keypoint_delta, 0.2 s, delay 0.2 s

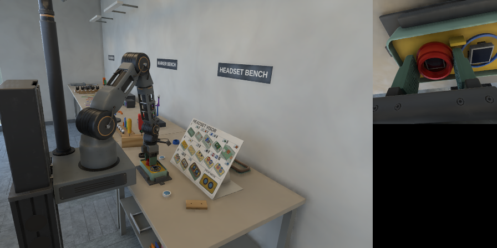R -169 548 1088, 0 100 1, 52 1 -85, 52. Base. Camera 610, 1 29 96, 100 -5 0

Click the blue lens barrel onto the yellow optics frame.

R500455500 B500500500
